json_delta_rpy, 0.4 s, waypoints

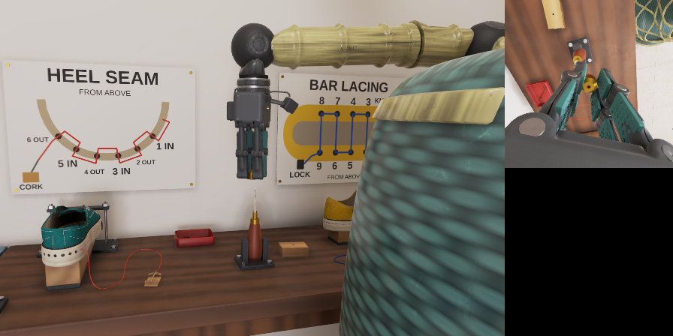R 558 108 206, 0 0 -100, -87 50 0, 18. Camera -180 319 315, 95 -27 -14, -27 -96 2

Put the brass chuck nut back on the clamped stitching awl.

{"arm": {"position": {"x": 21.4, "y": -14.4, "z": -14.4}, "rotation": {"roll": -0.4, "pitch": -0.1, "yaw": 5.7}, "grip": 0.08}}
